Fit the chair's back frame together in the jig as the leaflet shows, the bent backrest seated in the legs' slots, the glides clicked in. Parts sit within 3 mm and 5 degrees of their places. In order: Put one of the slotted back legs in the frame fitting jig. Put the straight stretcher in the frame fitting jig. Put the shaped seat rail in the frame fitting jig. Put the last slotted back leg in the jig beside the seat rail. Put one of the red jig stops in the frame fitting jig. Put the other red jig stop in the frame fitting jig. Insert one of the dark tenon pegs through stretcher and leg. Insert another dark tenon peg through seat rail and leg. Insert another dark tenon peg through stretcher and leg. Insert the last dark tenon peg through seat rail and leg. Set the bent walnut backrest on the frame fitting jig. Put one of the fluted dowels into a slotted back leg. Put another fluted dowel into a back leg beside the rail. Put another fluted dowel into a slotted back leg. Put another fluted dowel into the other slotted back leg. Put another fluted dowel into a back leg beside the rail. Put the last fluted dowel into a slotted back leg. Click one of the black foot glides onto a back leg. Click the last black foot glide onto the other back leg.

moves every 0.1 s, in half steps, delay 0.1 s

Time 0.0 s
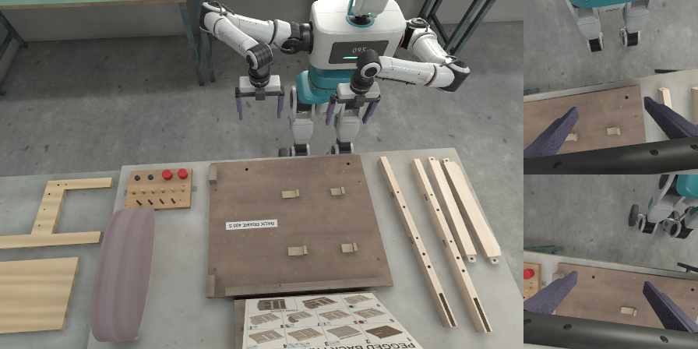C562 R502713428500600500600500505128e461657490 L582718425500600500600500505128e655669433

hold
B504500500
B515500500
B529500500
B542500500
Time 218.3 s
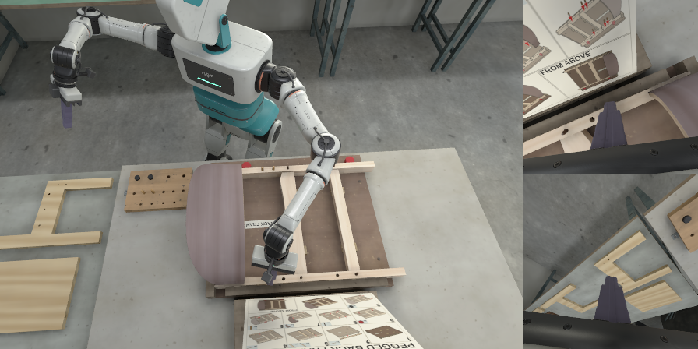C562 R323717421463587466567500426000e340677515 L511756290494596474402499520000e552685372

L496460503500502500500e505474505
L489422505498504502500e507466507
L478396511498506502500e501462504
L469392518500510500500
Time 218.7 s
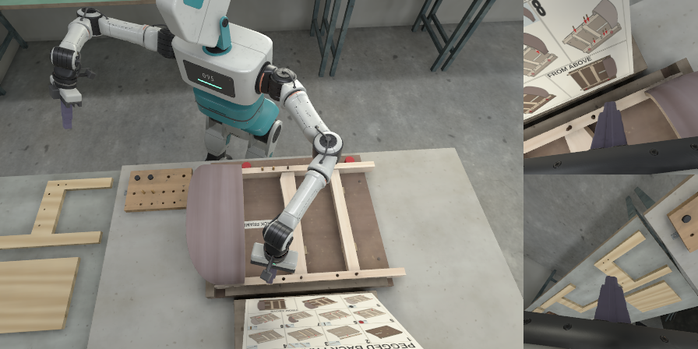C562 R323717420463587466567500426000e340677515 L509745291493596474403499522000e553679372

L454398530500514500500
L440406541500520500526
L427422551500526500500
L414438557500530500500
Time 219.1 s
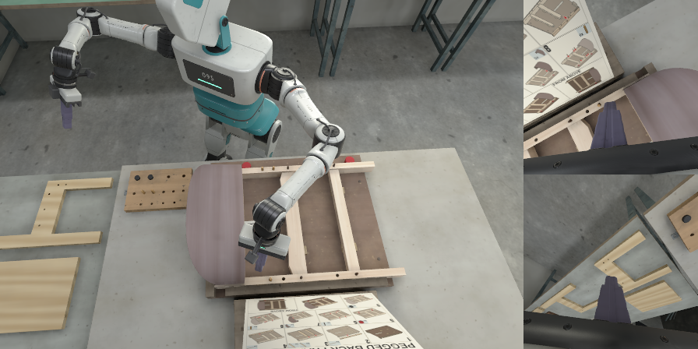C562 R323717420463587466567500426000e340677515 L500725296490596475405499532000e551673373

L407456562500532500500
L403466564500532500500
L400478568502534500500e465480493
L400488568502536500500e463482493
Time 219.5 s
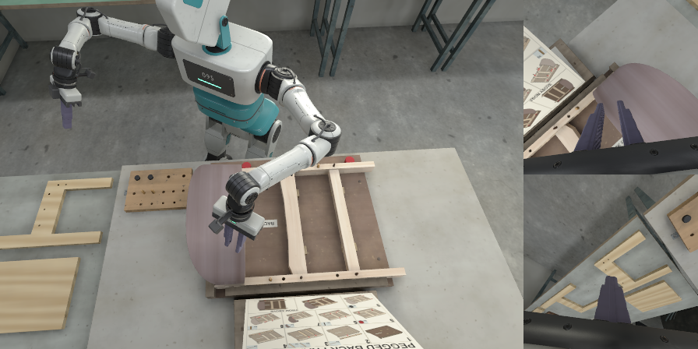C562 R323717420463587466567500426000e340677515 L480714310485596477415499553026e546668372

L400496568500536500500
L398504569500534500500
L398512569500534500500
L400516568500534502500
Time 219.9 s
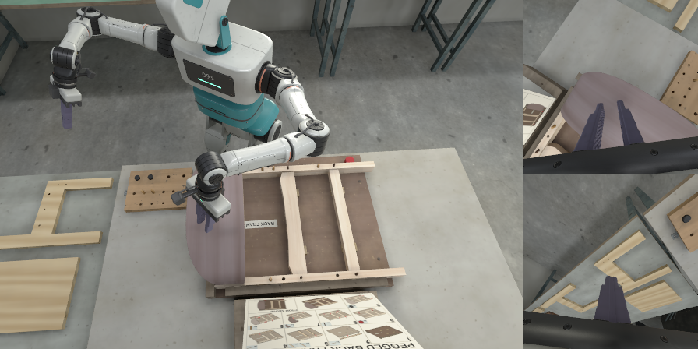C562 R323717420463587466567500426000e340677515 L458712325480596482433500574026e537666370

L400520568502534502500
L402524568502534500500
L402528568500534500500
L405532566500534502500e433504501
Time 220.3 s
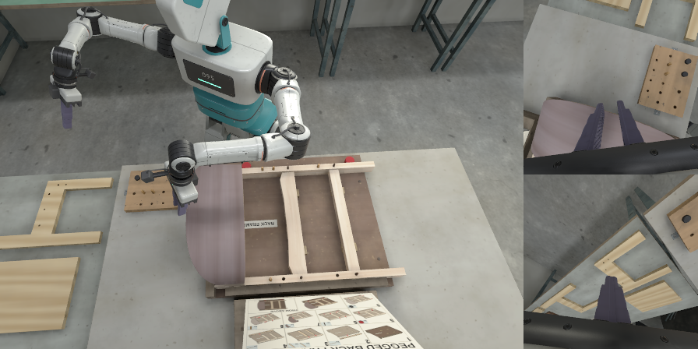C562 R323717420463587466567500426000e340677515 L436717340476596488454499589026e523667368

L407538564500534502500e431510503
L407542564500532502500
L407548562500532502500
L411552561498532500500
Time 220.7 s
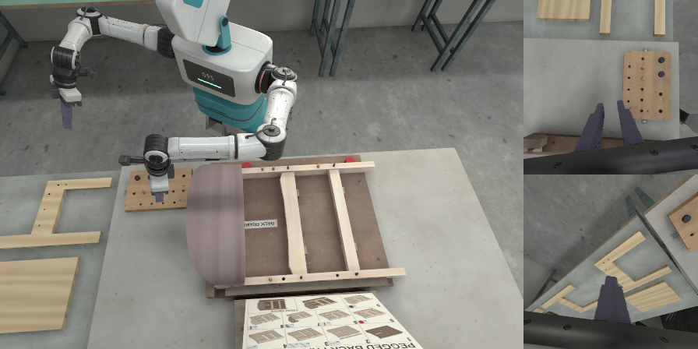C562 R323717420463587466567500426000e340676515 L415725355473596495478499598026e507669369

L413558559498530500500
L416564557500528502500
L422572554500528502500
L429578549500526502500
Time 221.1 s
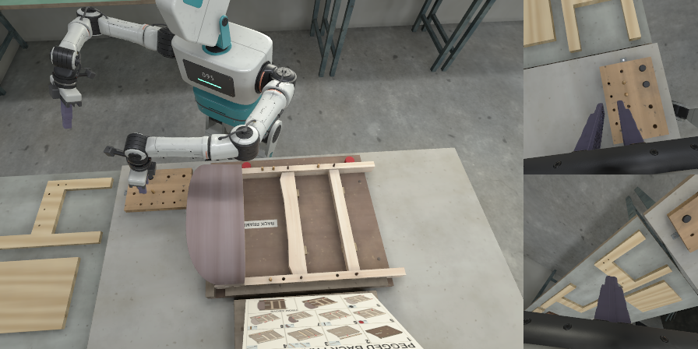C562 R323717420463587466567500426000e340677515 L394740370473596502504500600026e485679375

L442584541500520502500
L456584530500514502500
L473568519500508502500
L487546508498504500500
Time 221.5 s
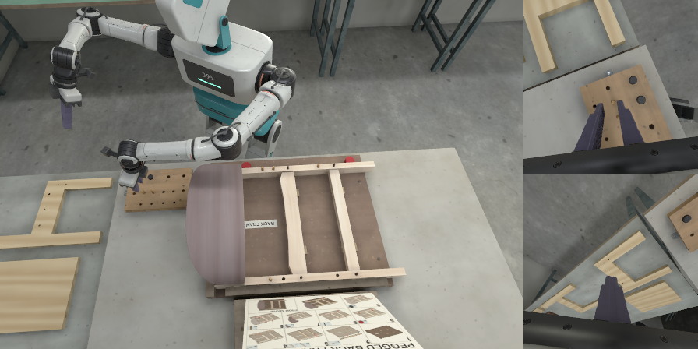C562 R323717420463587466567500426000e340677515 L382758378473596506519499598026e475689381

L496522503498502500500
hold
hold
hold
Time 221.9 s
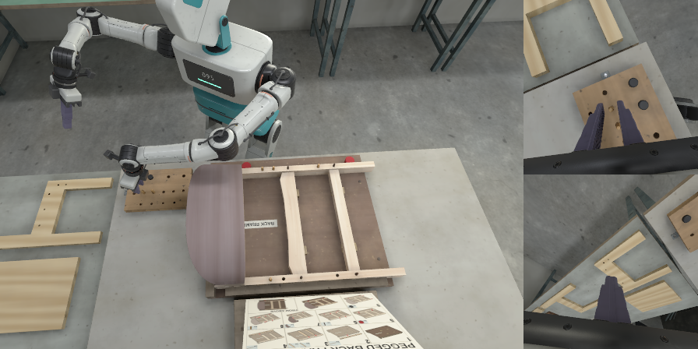C562 R323717420463587466567500426000e340677515 L381762379473596505520500598026e474690382

L500508498
L501518496502500502500
L500528498
L500530498
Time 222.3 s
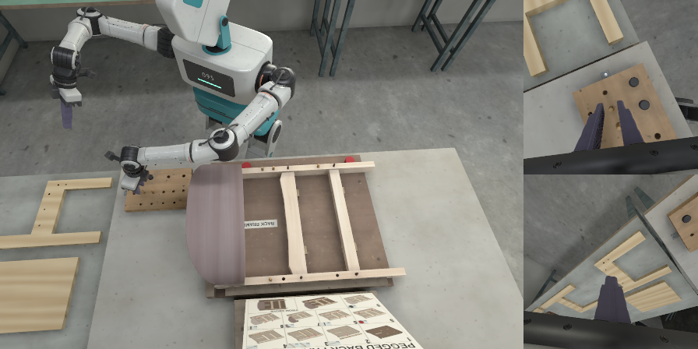C562 R323717420463587466567500426000e340677515 L381764379472596506520500598026e474692382

L500526500
L500518500
hold
hold
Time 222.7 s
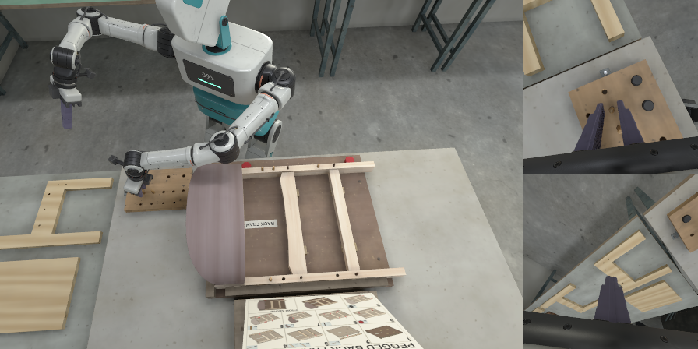C562 R323717420463587466567500426000e340677515 L381770379472596506520500598026e474695382

L500500500500500500474
hold
hold
hold
hold
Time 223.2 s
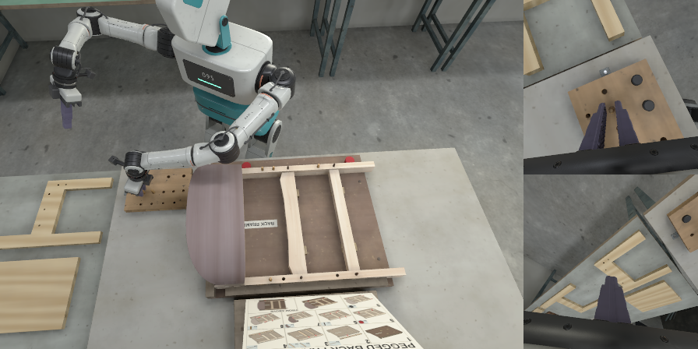C562 R323717420463587466567500426000e340677515 L381770379472596506520500598009e474695382

hold
hold
hold
L500478500
L502452498
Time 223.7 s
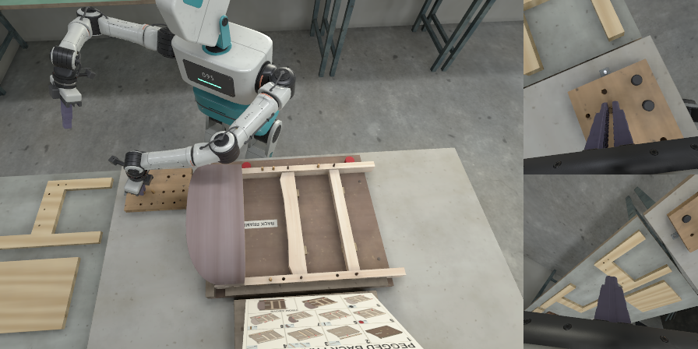C562 R323717420463587466567500426000e340677515 L381768379472596506520500598009e474694382

L509422495500498500500
L515402490500494500500
L526390483500490500500
L539390477500486498500
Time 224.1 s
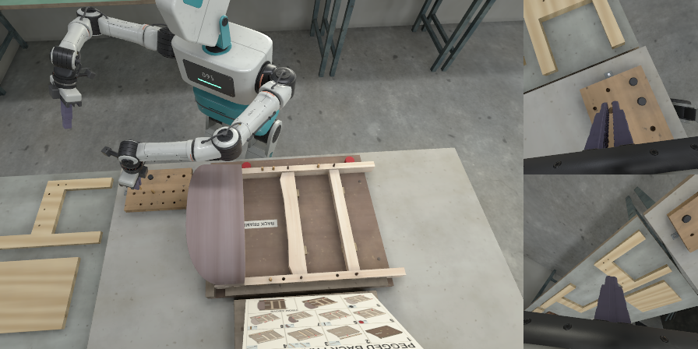C562 R323717420463587466567500426000e340677515 L384751377472596505517500599009e477686380

L555396467500480498500
L566404458502474500500
L577416450502470500500
L586428445502468498500
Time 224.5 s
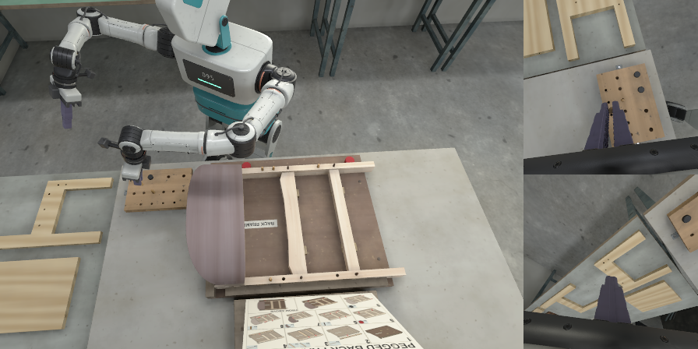C562 R323717420463587466567500426000e340677515 L397728369471596500500500600009e489673374

L592438442500466498500e581460484
L597446438500464498500e584464489
L601456437500462498500
L603464435500462498500
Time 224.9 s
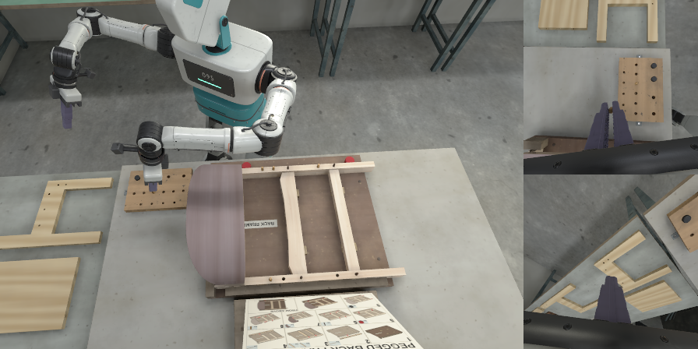C562 R323717420463587466567500426000e340677515 L417715355472596493473500596009e507665370

L606472433500460498500
L606476433500460500500
L608484434500460500500
L608490432500460498500
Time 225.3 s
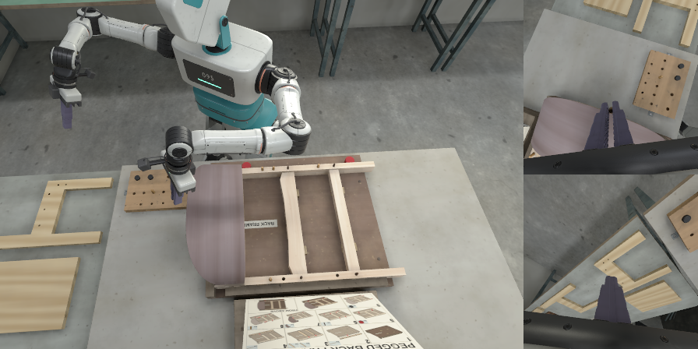C562 R323717420463587466567500426000e340677515 L440709341476596485446500584009e525663370

L608496432500460498500
L610500432500458498500e561504512
L610506432500458500500e559504514
L610512432500460500500
